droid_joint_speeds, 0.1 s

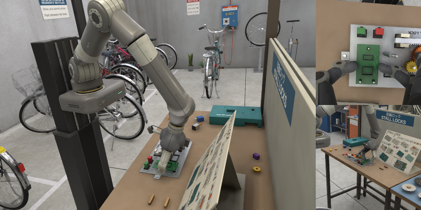R joints 26 49 20 106 -42 55 -100, 492 -92 24, -30 -3 -95, -14 99 1, 47, tips 0 -38 160, 30 112 167, 0 33 161, -30 115 164. Torso joints 852. Base. Camera 874 -759 599, -47 80 -38, 88 47 -10

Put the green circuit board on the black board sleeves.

[0.01, -0.04, 0.01, 0.02, 0.01, 0.02, -0.01, 0.69, 0.000, 0.000, 0.000, 0.000, 0.000, 0.000, 0.000, 0.000, 0.000, 0.000, 0.000, 0.000, -0.001, 0.000, 0.000, 0.00]
